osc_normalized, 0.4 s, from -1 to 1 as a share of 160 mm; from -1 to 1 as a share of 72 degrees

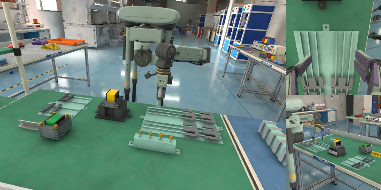R 562 151 89, 0 -1 -100, -100 0 0, 104. Base. Camera 1325 186 466, -90 -14 -42, -18 98 6

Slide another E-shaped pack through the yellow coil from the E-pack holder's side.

[-0.135, 0.538, -0.076, 0.000, 0.000, 0.000, -0.73, 0.000, 0.000, 0.000]
